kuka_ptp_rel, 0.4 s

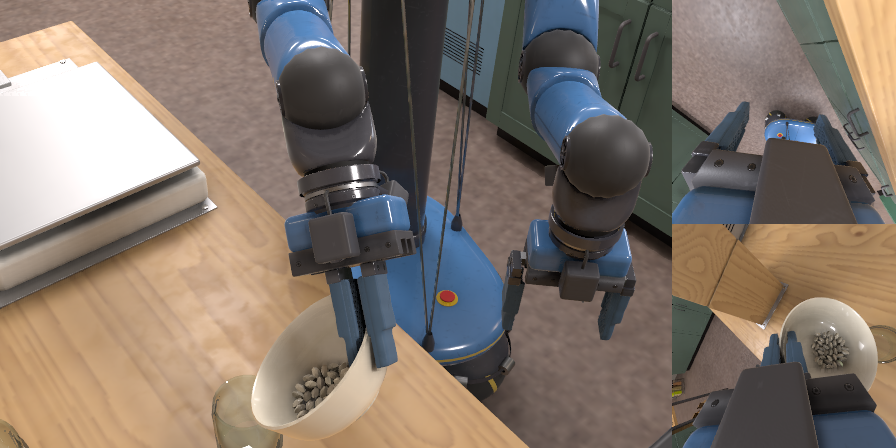R joints -16 65 44 6 -60 25, 869 25 1043, 70 28 -65, -1 -92 -40, 12. L joints 0 49 65 0 -114 0, 683 216 902, 0 0 -100, 0 -100 0, 94. Torso joints 580. Camera 1276 45 1557, -73 -9 -67, -13 99 1

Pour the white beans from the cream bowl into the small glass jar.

R: PTP_REL {A1 3.12, A2 -2.83, A3 5.21, A4 9.20, A5 -0.08, A6 0.56}
R: GRIP(0.0)
